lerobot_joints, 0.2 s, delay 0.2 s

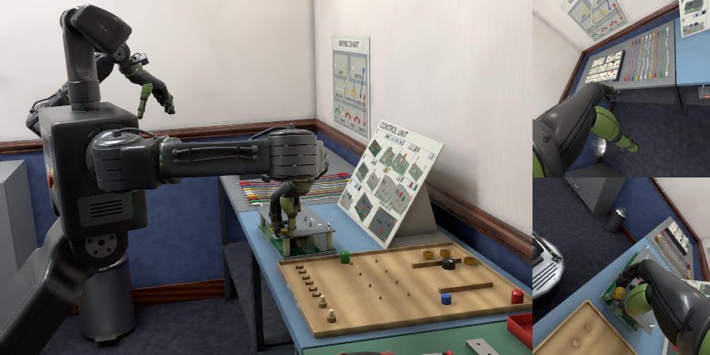R joints 93 38 -105 97 117 -48 -47, 448 -62 81, 1 -1 -100, -6 100 -1, 33, tips 15 23 124, 24 71 125, 7 71 125, -10 40 66, -21 39 60. L joints 108 104 -64 117 86 -99 29, 300 501 321, 0 0 -100, -94 -35 1, 96, tips 15 12 123, 21 -106 124, 4 -106 125, -13 -107 122, -28 -104 102. Torso joints 358. Base. Camera -176 -1339 579, 40 88 -25, 90 -42 -5
{"right_j1.pos": 93.4, "right_j2.pos": 37.7, "right_j3.pos": -105.4, "right_j4.pos": 97.1, "right_j5.pos": 117.4, "right_j6.pos": -48.1, "right_j7.pos": -47.5, "right_grip.pos": 35, "right_thumb_x.pos": 15.0, "right_thumb_y.pos": 22.7, "right_thumb_z.pos": 124.5, "right_index_x.pos": 23.6, "right_index_y.pos": 70.7, "right_index_z.pos": 125.0, "right_middle_x.pos": 6.7, "right_middle_y.pos": 71.0, "right_middle_z.pos": 125.3, "right_ring_x.pos": -9.9, "right_ring_y.pos": 40.2, "right_ring_z.pos": 65.7, "right_little_x.pos": -21.1, "right_little_y.pos": 39.0, "right_little_z.pos": 59.8, "left_j1.pos": 107.6, "left_j2.pos": 104.1, "left_j3.pos": -64.3, "left_j4.pos": 117.1, "left_j5.pos": 86.1, "left_j6.pos": -98.7, "left_j7.pos": 29.3, "left_grip.pos": 100, "left_thumb_x.pos": 15.1, "left_thumb_y.pos": 12.0, "left_thumb_z.pos": 123.1, "left_index_x.pos": 21.1, "left_index_y.pos": -105.7, "left_index_z.pos": 124.2, "left_middle_x.pos": 4.0, "left_middle_y.pos": -106.2, "left_middle_z.pos": 125.3, "left_ring_x.pos": -12.5, "left_ring_y.pos": -106.9, "left_ring_z.pos": 121.5, "left_little_x.pos": -28.1, "left_little_y.pos": -104.4, "left_little_z.pos": 102.2, "t1.pos": 358.1, "forward.pos": 0.0, "left.pos": 0.0, "turn_left.pos": 0.0}

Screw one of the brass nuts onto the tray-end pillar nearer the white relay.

{"right_j1.pos": 88.1, "right_j2.pos": 23.0, "right_j3.pos": -97.5, "right_j4.pos": 73.7, "right_j5.pos": 127.0, "right_j6.pos": -84.4, "right_j7.pos": -96.7, "right_grip.pos": 35, "right_thumb_x.pos": 14.9, "right_thumb_y.pos": 22.8, "right_thumb_z.pos": 124.4, "right_index_x.pos": 23.7, "right_index_y.pos": 70.9, "right_index_z.pos": 125.1, "right_middle_x.pos": 6.7, "right_middle_y.pos": 71.1, "right_middle_z.pos": 125.5, "right_ring_x.pos": -9.9, "right_ring_y.pos": 40.4, "right_ring_z.pos": 65.2, "right_little_x.pos": -20.9, "right_little_y.pos": 38.9, "right_little_z.pos": 59.8, "left_j1.pos": 107.7, "left_j2.pos": 103.8, "left_j3.pos": -64.1, "left_j4.pos": 116.9, "left_j5.pos": 86.1, "left_j6.pos": -99.1, "left_j7.pos": 29.4, "left_grip.pos": 100, "left_thumb_x.pos": 15.1, "left_thumb_y.pos": 12.0, "left_thumb_z.pos": 123.1, "left_index_x.pos": 21.1, "left_index_y.pos": -105.6, "left_index_z.pos": 124.2, "left_middle_x.pos": 4.0, "left_middle_y.pos": -106.2, "left_middle_z.pos": 125.3, "left_ring_x.pos": -12.5, "left_ring_y.pos": -106.9, "left_ring_z.pos": 121.5, "left_little_x.pos": -28.1, "left_little_y.pos": -104.4, "left_little_z.pos": 102.2, "t1.pos": 356.6, "forward.pos": 0.2, "left.pos": 0.1, "turn_left.pos": 0.0}
